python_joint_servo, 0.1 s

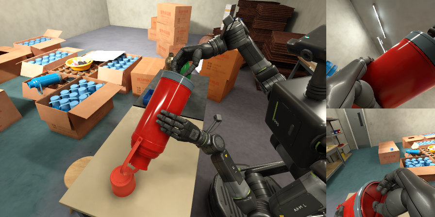R joints 151 31 -101 105 74 -67 128, 583 -29 396, 45 59 -67, 84 -53 10, 22, tips 15 28 124, 21 66 125, 5 65 125, -13 65 121, -28 68 109. L joints 46 12 -38 111 -68 -43 125, 626 52 262, 87 -47 12, -25 -65 -72, 96, tips -4 4 122, 20 -126 112, 3 -126 114, -13 -125 110, -28 -119 90. Torso joints 124. Camera 638 487 634, 0 -79 -62, -100 -3 4
right.servo_j([2.641, 0.546, -1.758, 1.827, 1.298, -1.178, 2.233])
right.gripper.move(0.022)
right.move_thumb(0.015, 0.028, 0.124)
right.move_index(0.021, 0.066, 0.125)
right.move_middle(0.005, 0.065, 0.125)
right.move_ring(-0.013, 0.065, 0.121)
right.move_little(-0.028, 0.068, 0.109)
left.servo_j([0.800, 0.206, -0.663, 1.935, -1.184, -0.745, 2.179])
left.gripper.move(0.096)
left.move_thumb(-0.004, 0.004, 0.122)
left.move_index(0.020, -0.126, 0.112)
left.move_middle(0.003, -0.126, 0.114)
left.move_ring(-0.013, -0.125, 0.110)
left.move_little(-0.028, -0.119, 0.090)
torso.move(0.124)

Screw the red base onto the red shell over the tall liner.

right.servo_j([2.579, 0.689, -1.770, 1.976, 1.011, -0.894, 2.008])
left.servo_j([0.801, 0.207, -0.663, 1.935, -1.189, -0.744, 2.181])
left.move_thumb(-0.002, -0.031, 0.125)
left.move_index(0.021, -0.118, 0.116)
left.move_middle(0.004, -0.120, 0.116)
left.move_ring(-0.013, -0.120, 0.113)
left.move_little(-0.028, -0.117, 0.092)
